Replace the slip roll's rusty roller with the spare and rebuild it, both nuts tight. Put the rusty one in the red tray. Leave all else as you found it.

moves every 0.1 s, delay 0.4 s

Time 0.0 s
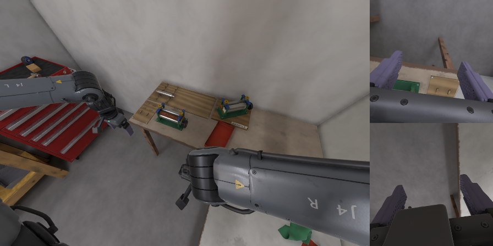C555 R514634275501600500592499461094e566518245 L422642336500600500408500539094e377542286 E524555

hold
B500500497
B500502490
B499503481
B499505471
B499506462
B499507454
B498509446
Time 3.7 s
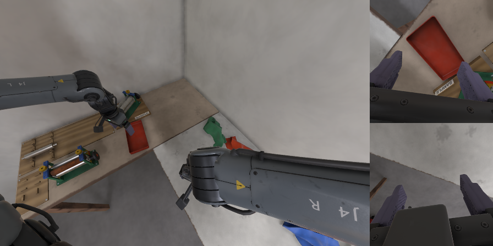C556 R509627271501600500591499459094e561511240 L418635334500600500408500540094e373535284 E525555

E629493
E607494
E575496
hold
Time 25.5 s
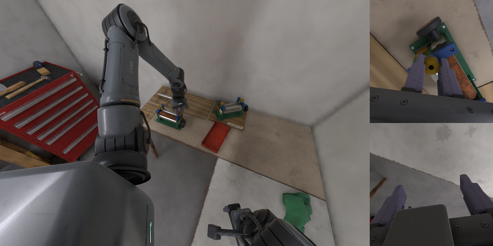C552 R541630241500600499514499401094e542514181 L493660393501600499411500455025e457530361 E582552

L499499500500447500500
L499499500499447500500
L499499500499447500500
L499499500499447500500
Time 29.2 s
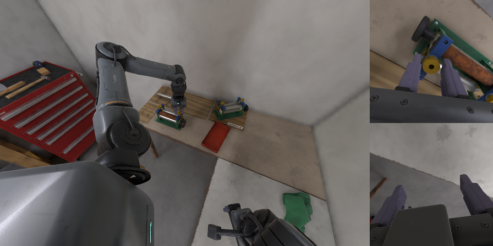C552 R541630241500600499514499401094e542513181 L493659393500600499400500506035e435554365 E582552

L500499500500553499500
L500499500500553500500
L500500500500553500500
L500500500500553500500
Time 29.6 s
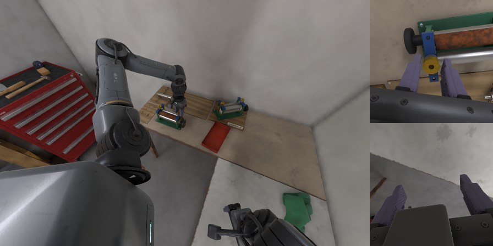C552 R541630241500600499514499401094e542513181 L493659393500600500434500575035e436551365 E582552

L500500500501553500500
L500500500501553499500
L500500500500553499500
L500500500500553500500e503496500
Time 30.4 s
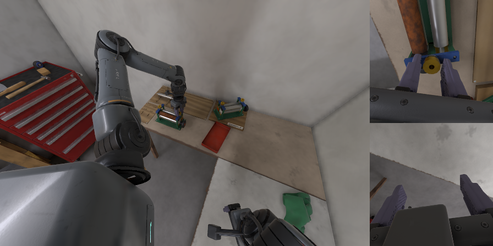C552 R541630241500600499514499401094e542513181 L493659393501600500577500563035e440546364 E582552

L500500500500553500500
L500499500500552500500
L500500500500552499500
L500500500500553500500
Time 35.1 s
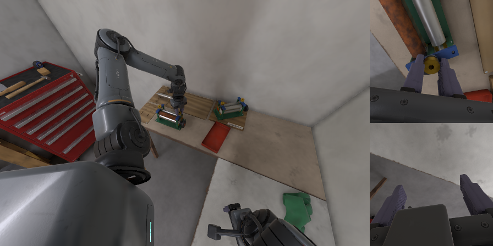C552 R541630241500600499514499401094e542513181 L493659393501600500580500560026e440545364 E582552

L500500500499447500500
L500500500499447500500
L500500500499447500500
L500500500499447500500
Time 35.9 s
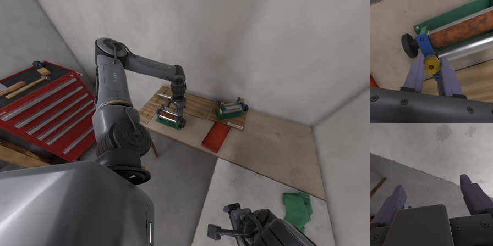C552 R541630241500600499514499401094e542513181 L493659393500600500437500577026e436551364 E582552

L500500500500489500500
hold
hold
hold
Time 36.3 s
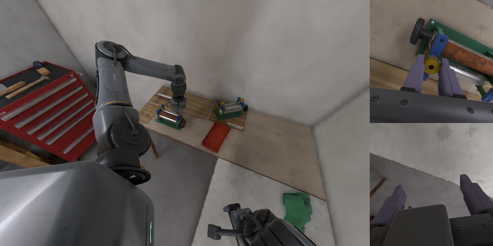C552 R541630241500600499514499401094e542513181 L493659393500600500401500510026e435553365 E582552

hold
hold
L500500500500523500500e499501500
L500500500500545500500
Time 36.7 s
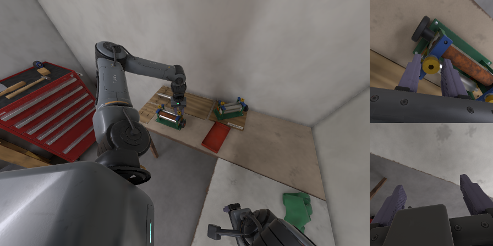C552 R541630241500600499514499401094e542513181 L493659393500600500400500501035e435553365 E582552

L500500500500552500500
L500500500500553500500
L500499500500553499500
L500500500500553499500
L500500500500553500500
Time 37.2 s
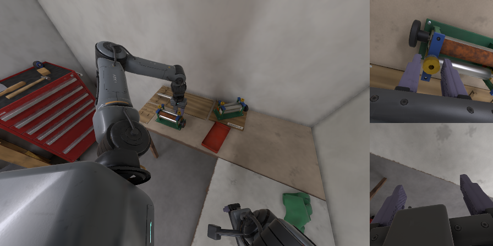C552 R541630241500600499514499401094e542514181 L493659393500600500410500543035e435553365 E582552

L500500500501553500500
L500499501501553500500e501495499
L500500501500553500500
L500500500500553500500
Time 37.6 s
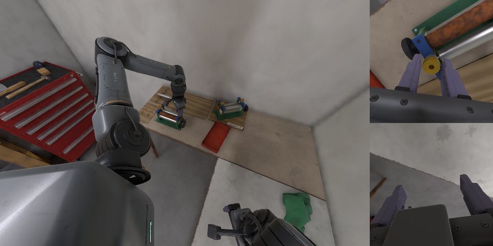C552 R541630241500600499514499401094e543514181 L493659393501600499468501595035e436550364 E582552

L500500500500553500500
L500500500500553500500
L500500500500553499500
L500500500500553499500
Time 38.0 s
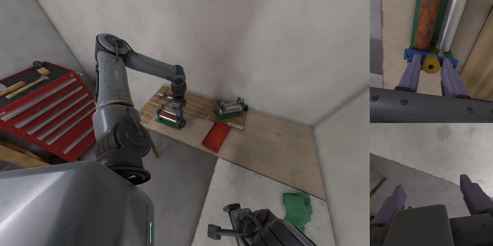C552 R541630241500600499514499401094e542513181 L493659393500600500546500589035e438548364 E582552

L500500500501553500500
L500500500501553500500e504494499
L500500500500553500500
L500500500500553500500
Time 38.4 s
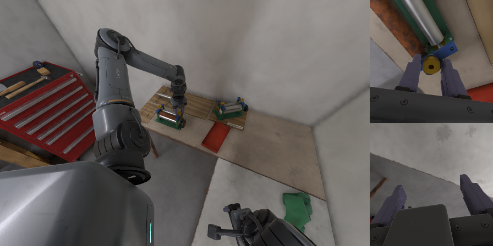C552 R541630241500600499514499401094e542513181 L493659393501600499596500528035e440544364 E582552

L500500500500552499500
L500500499500552499500
L500500500500553500500
L501500500500553500500
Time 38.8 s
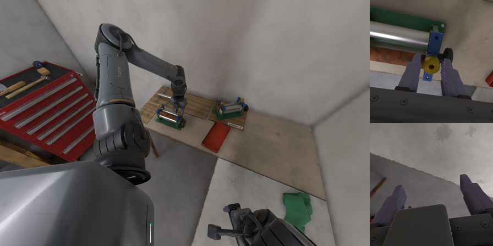C552 R541630241500600499514499401094e542513181 L493659393500600500587500450035e443541364 E582552

L500499500500553500500
L500499500500553499500e507492498
L500500500500553499500
L500501500501553500500
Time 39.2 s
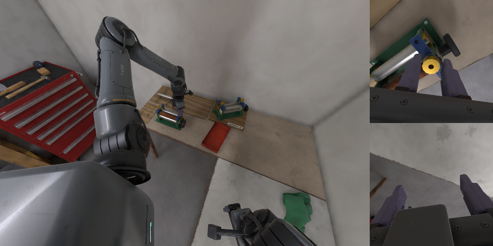C552 R541630241500600499514499401094e542513181 L493659393500600500524500403035e447537363 E582552

L500500500501553500500
L500500500500553500500
L500500500500549500500
L500500500500530500500
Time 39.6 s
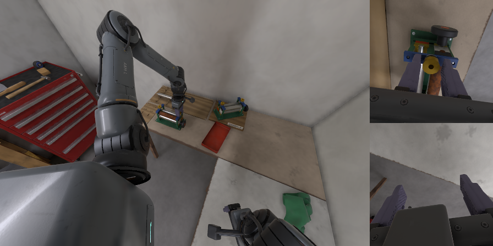C552 R541630241500600499514499401094e542513181 L493659393501600500447500415035e451534362 E582552

L500500500500510500500
hold
L500499500500500500465
hold
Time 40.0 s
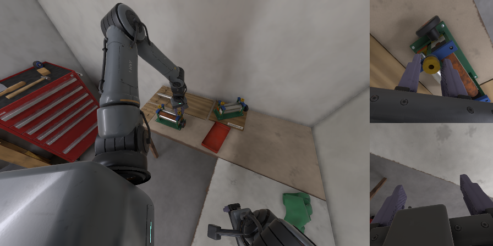C552 R541630241500600499514499401094e542513181 L493659393500600500404500473035e457530361 E582552

L500500500
hold
hold
hold
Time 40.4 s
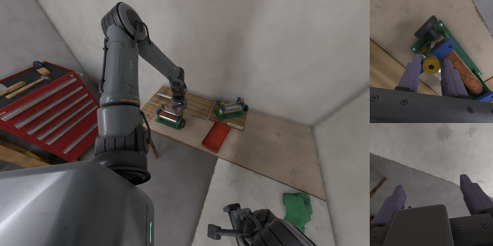C552 R541630241500600499514499401094e542513181 L493659393500600500403500477035e458529361 E582552

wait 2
L500500501500478500500
L500500501500456500500
L500500501500449500500
L500500500500449500500
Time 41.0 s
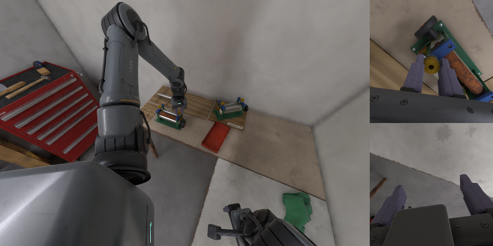C552 R541630241500600499514499401094e542513181 L493659393500600500403500477027e458529361 E582552

L500500500500448500500
L499500500499448500500
L499500500499448500500
L499500500500448500500e487511502
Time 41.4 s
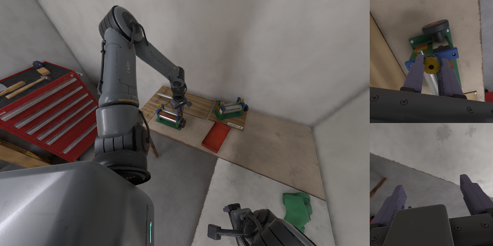C552 R541630241500600499514499401094e542513181 L493659393500600500427500432027e454532362 E582552

L499500500500449500500
L499500500499449500500
L499500500499448500500
L499500499499448500500
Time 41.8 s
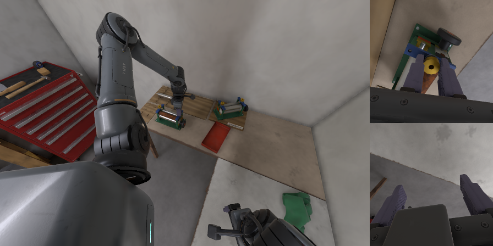C552 R541630241500600499514499401094e542513181 L493659393501600500497500400027e449535362 E582552

L500500499499448500500
L500500499499449500500
L500500499499449500500
L500500499499448500500
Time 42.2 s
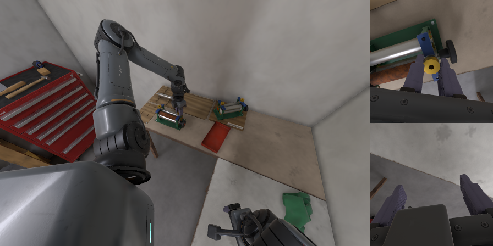C552 R541630241500600499514499401094e542513181 L493659393501600500568500427027e444539363 E582552

L500500499499448500500
L500500499499449500500
L500500499499449500500
L500500499499448500500
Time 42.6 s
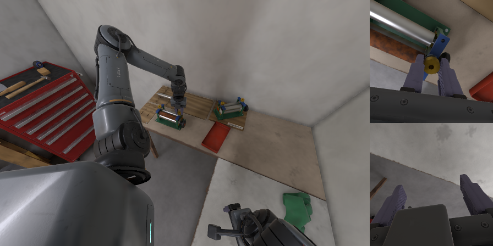C552 R541630241500600499514499401094e542513181 L493659393500600500600500497027e441543364 E582552

L500500500500448500500e494510501
L500500500500448500500
L500500500500448500500
L501499500500451500500
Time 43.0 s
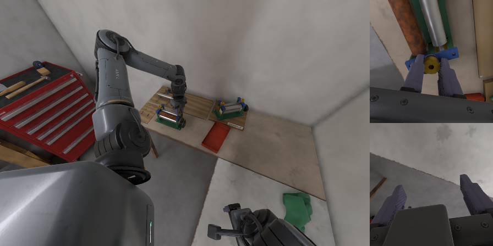C552 R541630241500600499514499401094e542513181 L493658393500600500573500568027e439546364 E582552

L500498500500463500500
L500497500500477500500
L500497500500488500500
hold
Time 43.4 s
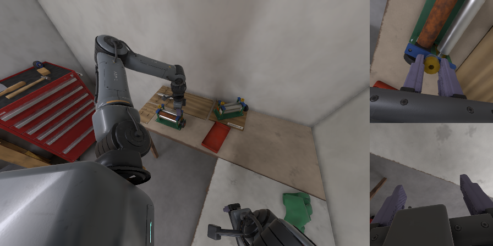C552 R541630241500600499514499401094e542513181 L493659393501600500503500600027e437549364 E582552

hold
hold
L500496500500506500500
L500492500500512500500
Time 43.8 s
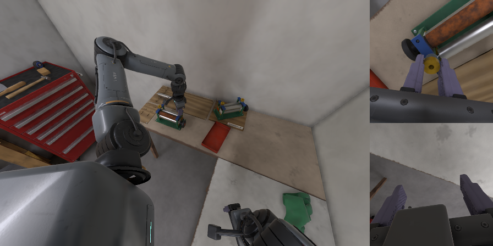C552 R541630241500600499514499401094e542513181 L493658393500600500464500593027e436550364 E582552

L501490500500515500500
L503490499500518500500
L506491498500519500500
L509492498500519500500
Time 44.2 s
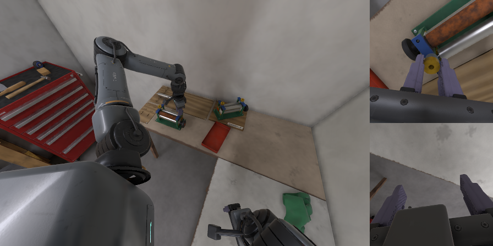C552 R541630241500600499514499401094e542513181 L493657393501600500467500594027e436549364 E582552

L512495497500519500500
L514497496500519500500
L517498495500519500500
L518499495500519500500
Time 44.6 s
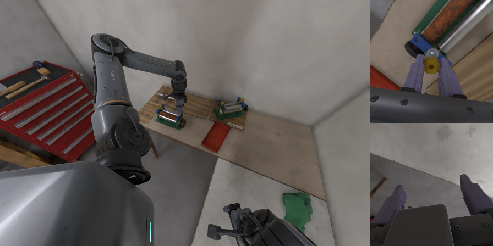C552 R541630241500600499514499401094e542513181 L494653392501600500492500600027e436547363 E582552

L520500495500519500500
L520501494500519500500
L521501494500519500500
L520500494500519500500
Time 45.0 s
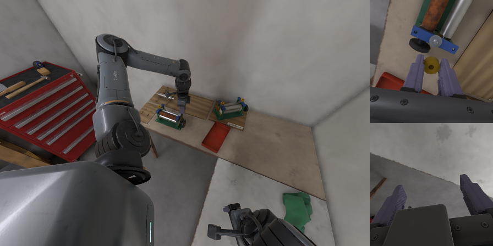C552 R541630241500600499514499401094e542513181 L501651391500600500521500598027e439548365 E582552

L520501494500519500500
L519503495500518500500
L517505496500518500500
L515507496500519499500
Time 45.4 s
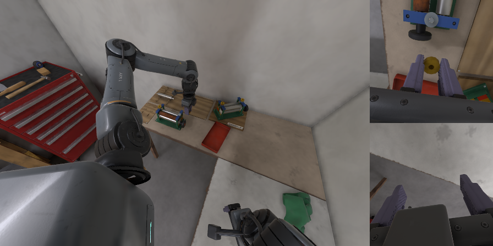C552 R541630241500600499514499401094e542513181 L509651388500600500549500587027e445553367 E582552

L514508496500519499500
L513510496501519500500
L511512496501519500500
L509514497500519500500
